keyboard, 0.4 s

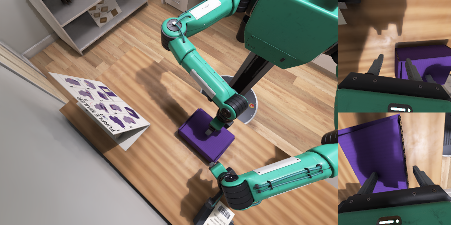R 210 703 195, -7 100 -6, 70 9 71, 91. L 197 694 -7, 3 96 26, -58 -20 79, 56. Base. Camera 1628, -1 94 35, 100 1 0

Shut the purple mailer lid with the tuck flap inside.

R> f4 i7 l7 x1 L> d42 r20 s29 k9 e8 x27
